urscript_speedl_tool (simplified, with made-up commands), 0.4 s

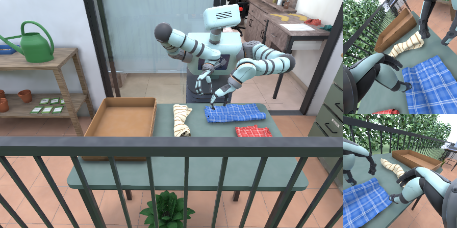R 162 562 948, 20 80 -57, -89 -9 -44, 35, tips 12 15 105, 18 63 106, 3 63 105. L 209 573 843, -2 100 3, 94 1 33, 47, tips 12 -10 104, 18 -69 106, 3 -69 105. Base. Camera 1468, -1 59 81, 100 2 0

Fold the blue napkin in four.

right: speedl(in_tool([0.001, -0.038, -0.003, -0.22, 0.11, 0.39]), a=5)
right: rq_move(144)
right: set_thumb([0.000, 0.000, 0.000])
right: set_index([0.000, 0.000, 0.000])
right: set_middle([0.000, 0.000, 0.000])
left: speedl(in_tool([0.012, -0.063, 0.029, -0.07, -0.05, 0.57]), a=5)
left: rq_move(105)
left: set_thumb([0.000, 0.000, 0.000])
left: set_index([0.000, 0.000, 0.000])
left: set_middle([0.000, 0.000, 0.000])
set_base([0.000, 0.000, 0.000])
